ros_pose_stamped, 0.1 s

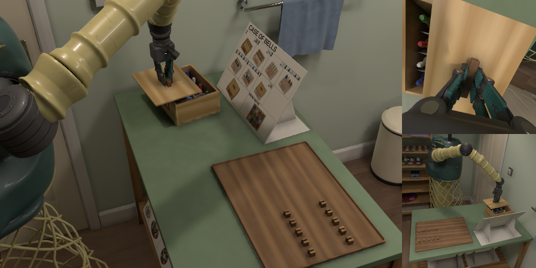R 744 154 149, 0 0 -100, -97 26 0, 16. Base. Camera -190 -1130 1125, 51 59 -62, 74 -67 -4
pose: {position: {x: 0.7439, y: 0.1540, z: 0.1485}, orientation: {x: -0.609, y: 0.793, z: 0.001, w: 0.001}}
gripper: {position: 0.0156}
base: {forward: 0.0000, left: 0.0000, turn_left: 0.000}

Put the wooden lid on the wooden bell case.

pose: {position: {x: 0.7477, y: 0.1530, z: 0.1493}, orientation: {x: -0.609, y: 0.793, z: 0.000, w: 0.001}}
gripper: {position: 0.0004}
base: {forward: 0.0000, left: 0.0001, turn_left: 0.000}
